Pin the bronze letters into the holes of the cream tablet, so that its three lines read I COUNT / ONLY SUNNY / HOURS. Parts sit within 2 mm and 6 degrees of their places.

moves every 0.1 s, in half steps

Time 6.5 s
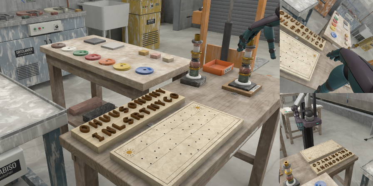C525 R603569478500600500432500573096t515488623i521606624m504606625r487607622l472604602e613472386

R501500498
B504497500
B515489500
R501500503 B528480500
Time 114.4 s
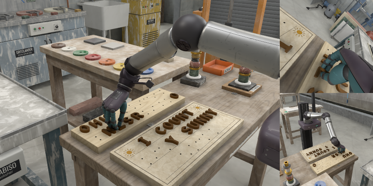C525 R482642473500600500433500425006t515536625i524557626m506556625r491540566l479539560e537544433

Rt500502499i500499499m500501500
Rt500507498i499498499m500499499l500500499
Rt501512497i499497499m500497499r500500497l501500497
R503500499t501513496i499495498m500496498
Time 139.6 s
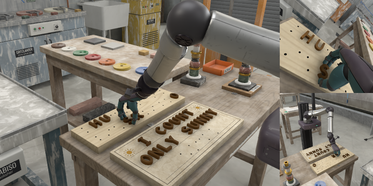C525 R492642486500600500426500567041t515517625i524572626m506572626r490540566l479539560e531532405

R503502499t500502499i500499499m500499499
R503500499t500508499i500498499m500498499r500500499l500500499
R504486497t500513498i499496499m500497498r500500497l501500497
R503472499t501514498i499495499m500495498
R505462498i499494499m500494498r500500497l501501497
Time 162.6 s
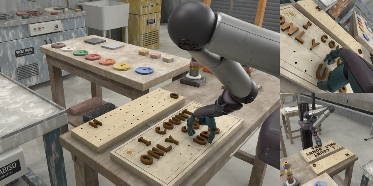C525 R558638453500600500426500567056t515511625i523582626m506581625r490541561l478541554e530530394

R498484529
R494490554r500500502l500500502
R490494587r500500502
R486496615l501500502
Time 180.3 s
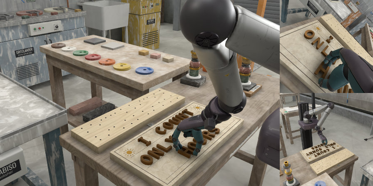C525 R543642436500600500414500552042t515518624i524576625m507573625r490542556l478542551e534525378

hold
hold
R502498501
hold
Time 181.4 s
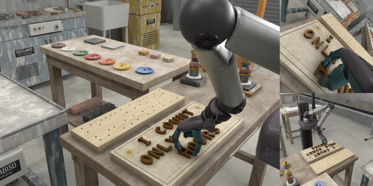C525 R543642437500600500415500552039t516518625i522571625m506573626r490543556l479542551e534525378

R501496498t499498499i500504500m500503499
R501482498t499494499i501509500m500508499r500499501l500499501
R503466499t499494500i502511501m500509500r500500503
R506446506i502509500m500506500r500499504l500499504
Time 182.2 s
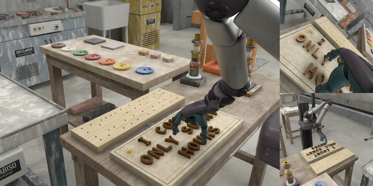C525 R546629442500600500415500553092t515495624i524601625m506601625r490540564l479539558e539513381

R543462590500508500500r500500502l500500502
R548458602500510500500t500496499i500503499l500500501
R550456606502510501500
R552456607502510501500
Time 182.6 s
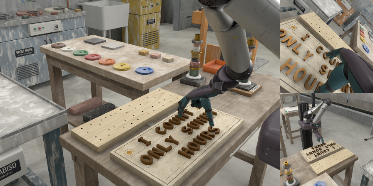C525 R553623459500600500418500557096t515488623i523605624m506606625r490540566l479539559e541509396

R552456607500510500500
R552456607500510500500
R552458607500510500500
R553458605500510500500
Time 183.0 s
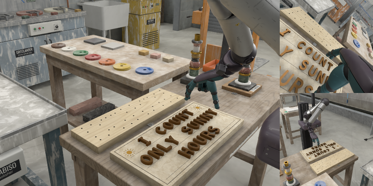C525 R562615478500600500422500562096t515488623i523606624m506606625r490540566l479539559e545506410

R549458603500510500500
R547460595502508501500
R540466582502508501500e518504552
R532474563e512508541
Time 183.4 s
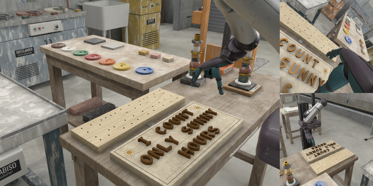C525 R569609494500600500425500566096t515488623i523606624m506606625r490540566l479539559e549506421

R522480543500504500500
R514488525
hold
hold
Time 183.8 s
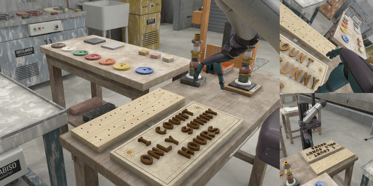C525 R571607498500600500425500567096t515488623i523606624m506606625r490540566l479539559e550506425

hold
hold
hold
R501500498
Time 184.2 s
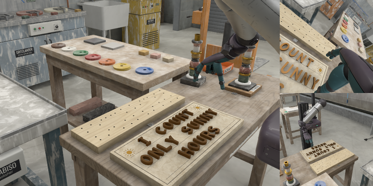C525 R571607498500600500425500567096t515488623i523606624m506606625r490540566l479539559e550506425

hold
R501500498
R501500498
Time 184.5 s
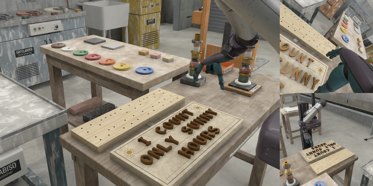C525 R571607498500600500425500567096t515488623i523606624m506606625r490540566l479539559e550506425

hold
hold
hold
hold
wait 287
done
